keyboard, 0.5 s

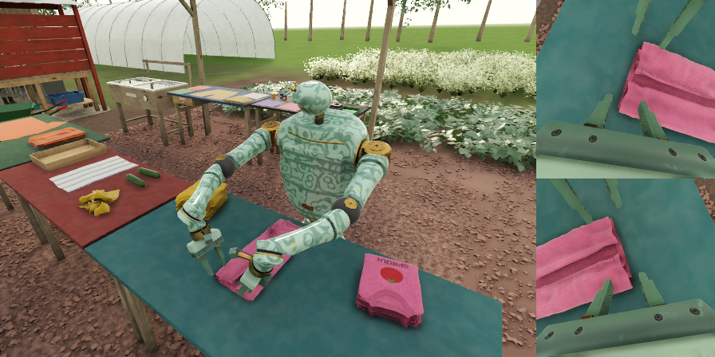R -191 725 702, 33 91 -25, -69 5 -72, 45. L -84 722 620, -37 90 25, 48 -5 88, 46. Base. Camera 786, -1 48 88, 100 2 0

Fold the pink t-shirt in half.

R> f1 L> f1 s1
